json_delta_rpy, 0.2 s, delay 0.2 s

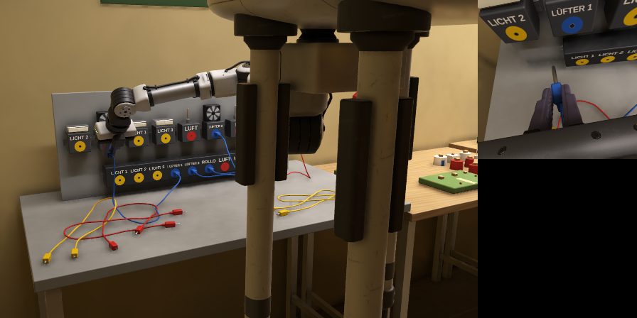R 864 256 191, 66 8 -74, 12 -99 0, 14. Base. Camera -566 554 508, 86 -45 -24, -46 -89 0

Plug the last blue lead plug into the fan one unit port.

{"arm": {"position": {"x": 24.6, "y": -4.8, "z": 0.3}, "rotation": {"roll": 0.1, "pitch": -0.1, "yaw": -0.9}, "grip": 0.00}}
